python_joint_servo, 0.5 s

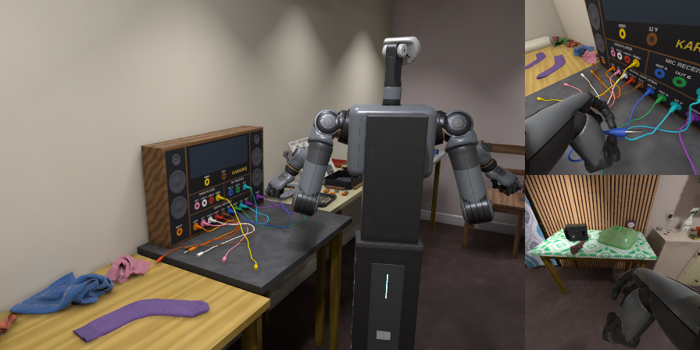R joints -26 14 9 137 -23 -104 125, 309 -498 206, 48 -24 -84, -61 -78 -13, 10, tips 17 28 107, 26 65 109, 6 44 75, -13 40 67. L joints -25 14 2 131 -20 -111 139, 303 457 143, 41 20 -89, 74 -64 20, 1, tips 16 -33 108, 25 -55 109, 6 -45 64, -14 -43 56. Torso joints 773. Base. Camera -1494 158 702, 95 19 -25, 19 -98 -1
right.servo_j([-0.453, 0.241, 0.158, 2.383, -0.407, -1.813, 2.176])
right.gripper.move(0.010)
right.move_thumb(0.017, 0.028, 0.107)
right.move_index(0.026, 0.065, 0.109)
right.move_middle(0.006, 0.044, 0.075)
right.move_ring(-0.013, 0.040, 0.067)
left.servo_j([-0.440, 0.241, 0.031, 2.281, -0.346, -1.931, 2.434])
left.gripper.move(0.001)
left.move_thumb(0.016, -0.033, 0.108)
left.move_index(0.025, -0.055, 0.109)
left.move_middle(0.006, -0.045, 0.064)
left.move_ring(-0.014, -0.043, 0.056)
torso.move(0.773)
base.move(0.000, 0.000, 0.000)

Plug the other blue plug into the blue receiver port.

right.servo_j([-0.452, 0.241, 0.158, 2.381, -0.407, -1.813, 2.176])
right.move_thumb(0.018, 0.027, 0.108)
right.move_ring(-0.013, 0.040, 0.068)
left.servo_j([-0.226, 0.177, 0.311, 2.052, -0.365, -2.007, 2.488])
left.gripper.move(0.000)
left.move_thumb(0.018, -0.038, 0.105)
left.move_index(0.025, -0.050, 0.106)
left.move_ring(-0.013, -0.042, 0.057)
